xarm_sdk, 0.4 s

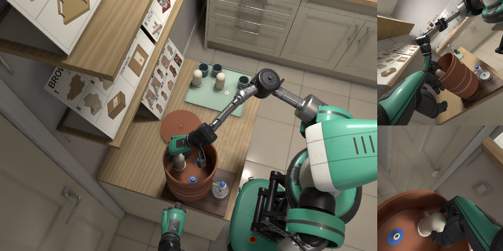R 556 60 317, -1 -1 -100, 96 29 -1, 28, tips 15 17 124, 15 76 125, 6 44 67, -10 40 60, -21 39 54. L 485 298 388, 19 -25 -95, -4 97 -26, 24, tips 15 -27 124, 23 -67 125, 6 -66 125, -10 -40 66, -22 -40 59. Base. Camera 382 484 1556, 13 -42 -90, -96 -29 0
right.set_servo_cartesian([556.0, 60.2, 316.9, -179.6, 0.2, 107.1])
right.set_gripper_position(245)
right.move_thumb(15.0, 17.3, 124.1)
right.move_index(15.1, 76.3, 125.3)
right.move_middle(6.5, 43.7, 66.6)
right.move_ring(-9.9, 40.3, 59.6)
right.move_little(-21.2, 39.4, 54.1)
left.set_servo_cartesian([485.0, 298.3, 388.1, -164.8, 9.9, -175.1])
left.set_gripper_position(214)
left.move_thumb(14.8, -27.3, 124.0)
left.move_index(23.4, -66.7, 125.2)
left.move_middle(6.2, -66.1, 125.4)
left.move_ring(-10.1, -40.1, 65.9)
left.move_little(-21.7, -39.6, 59.0)
base.move(0.0, 0.0, 0.0)

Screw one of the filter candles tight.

right.set_servo_cartesian([556.9, 59.6, 318.5, -180.3, 0.1, 57.1])
right.set_gripper_position(117)
right.move_thumb(16.8, 32.3, 121.8)
right.move_index(16.7, 59.8, 122.1)
right.move_middle(6.5, 43.7, 63.2)
right.move_ring(-9.9, 41.5, 57.5)
right.move_little(-21.1, 40.1, 52.5)
left.set_servo_cartesian([484.8, 298.0, 388.4, -164.8, 10.0, -175.1])
left.set_gripper_position(211)
left.move_thumb(15.0, -28.0, 124.0)
left.move_index(23.4, -66.6, 125.2)
left.move_middle(6.1, -66.1, 125.4)
left.move_ring(-10.2, -40.2, 66.0)
left.move_little(-21.0, -39.7, 58.5)
base.move(0.0, -0.2, 0.0)
